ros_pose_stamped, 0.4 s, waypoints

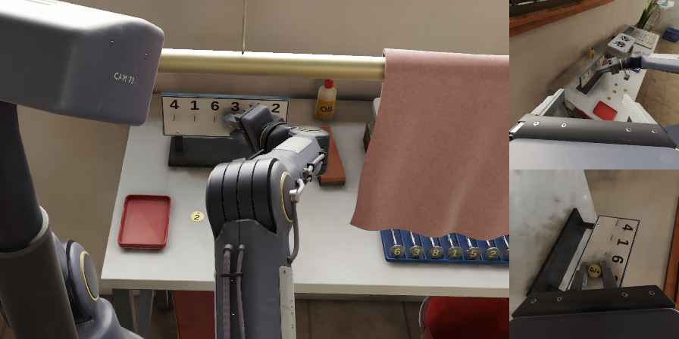R 531 324 107, 14 90 -41, -18 43 88, 24. L 253 429 336, 79 -22 -56, -26 -97 2, 110. Camera -147 -341 918, 54 48 -70, 70 -71 5
right_pose: {position: {x: 0.5306, y: 0.3236, z: 0.1072}, orientation: {x: -0.037, y: 0.839, z: 0.532, w: 0.106}}
right_gripper: {position: 0.0241}
left_pose: {position: {x: 0.2525, y: 0.4285, z: 0.3361}, orientation: {x: 0.878, y: -0.111, z: 0.461, w: 0.069}}
left_gripper: {position: 0.1100}

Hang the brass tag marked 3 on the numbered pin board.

right_pose: {position: {x: 0.5306, y: 0.3237, z: 0.1071}, orientation: {x: -0.038, y: 0.839, z: 0.532, w: 0.107}}
right_gripper: {position: 0.0401}
left_pose: {position: {x: 0.2521, y: 0.4288, z: 0.3361}, orientation: {x: 0.877, y: -0.111, z: 0.462, w: 0.068}}
